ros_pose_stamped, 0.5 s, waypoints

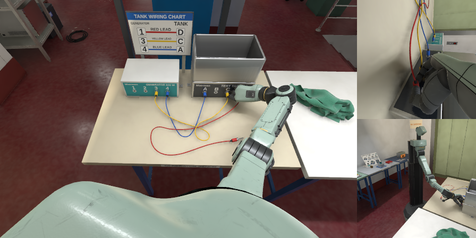R 797 211 48, 62 45 -64, -61 79 -3, 3, tips 23 40 128, 25 69 131, 8 54 76, -14 52 67. Base. Head 39 55. Camera 87 46 741, 45 37 -82, 63 -78 0
pose: {position: {x: 0.7971, y: 0.2114, z: 0.0482}, orientation: {x: -0.299, y: 0.855, z: 0.124, w: 0.405}}
gripper: {position: 0.0027}
thumb: {thumb_x: 0.0228, thumb_y: 0.0399, thumb_z: 0.1284}
index: {index_x: 0.0253, index_y: 0.0690, index_z: 0.1311}
middle: {middle_x: 0.0083, middle_y: 0.0543, middle_z: 0.0756}
ring: {ring_x: -0.0135, ring_y: 0.0521, ring_z: 0.0671}
base: {forward: 0.0000, left: 0.0000, turn_left: 0.000}
head: {pan: 0.682, tilt: 0.952}

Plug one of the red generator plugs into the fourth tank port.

pose: {position: {x: 0.7971, y: 0.2114, z: 0.0482}, orientation: {x: -0.300, y: 0.855, z: 0.125, w: 0.404}}
gripper: {position: 0.0039}
thumb: {thumb_x: 0.0232, thumb_y: 0.0394, thumb_z: 0.1284}
index: {index_x: 0.0251, index_y: 0.0701, index_z: 0.1311}
middle: {middle_x: 0.0084, middle_y: 0.0534, middle_z: 0.0764}
ring: {ring_x: -0.0135, ring_y: 0.0512, ring_z: 0.0670}
base: {forward: -0.0002, left: 0.0000, turn_left: 0.000}
